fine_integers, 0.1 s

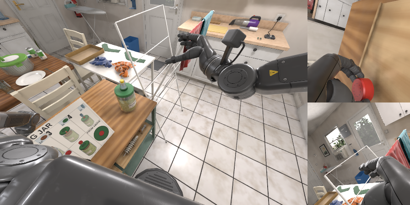R 450 68 531, 25 93 -27, 93 -15 33, 96, tips 15 -12 123, 21 106 124, 4 106 125, -13 107 122, -28 104 102. L 25 714 49, -26 -36 -90, 82 -58 0, 38, tips 15 -21 124, 24 -73 125, 6 -74 125, -10 -41 57, -21 -40 52. Base. Camera 63 26 703, 61 19 -77, 29 -96 0
45001,6772,53139,-14452,-15778,-14354,9600,1494,-1202,12307,2111,10563,12424,395,10632,12533,-1255,10667,12163,-2815,10435,10223,2506,71366,4866,25504,13218,-5988,3802,1498,-2094,12419,2398,-7345,12537,582,-7448,12495,-989,-4122,5746,-2146,-4035,5199,0,0,0

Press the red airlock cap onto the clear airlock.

45023,6759,53122,-14451,-15766,-14348,9600,1492,-1200,12307,2112,10562,12425,393,10631,12533,-1256,10666,12164,-2816,10434,10224,7625,71359,6222,26618,11441,-6246,2310,1777,-4558,11800,2263,-6132,12303,627,-6231,12172,-987,-4218,5559,-2118,-4078,5121,-2,13,-2
